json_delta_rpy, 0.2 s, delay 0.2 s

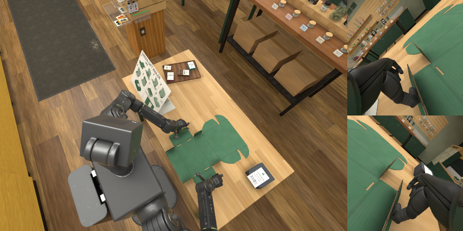R 432 -193 57, 10 0 -100, 99 -10 9, 29, tips 21 10 91, 13 68 92, 5 37 62, -8 34 56, -18 33 50. L 438 197 57, 9 0 -100, -99 -7 -9, 29, tips 21 -11 90, 13 -68 91, 5 -37 62, -8 -34 56, -18 -33 50. Base. Camera 132 -170 1219, 23 38 -90, 87 -50 1

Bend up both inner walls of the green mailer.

{"right": {"position": {"x": -2.4, "y": -6.7, "z": -21.6}, "rotation": {"roll": 3.8, "pitch": -0.6, "yaw": 0.3}, "grip": 0.38, "thumb": {"thumb_x": -1.0, "thumb_y": 0.4, "thumb_z": 0.1}}, "left": {"position": {"x": -1.2, "y": 6.1, "z": -21.6}, "rotation": {"roll": -3.8, "pitch": -0.6, "yaw": -0.4}, "grip": 0.38, "thumb": {"thumb_x": -1.8, "thumb_y": 1.4, "thumb_z": 0.8}}}
